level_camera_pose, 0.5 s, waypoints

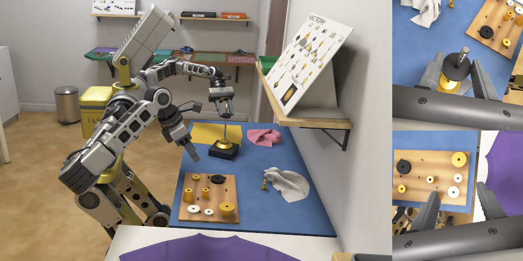R 3 497 952, 48 87 11, 22 0 -98, 55. L 144 554 1441, 23 64 -73, -95 0 -30, 41. Base. Camera 751, 1 41 91, 100 -2 0
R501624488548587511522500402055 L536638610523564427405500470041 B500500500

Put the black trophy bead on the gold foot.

R501624488548587511522500403055 L536642610523564427405500470034
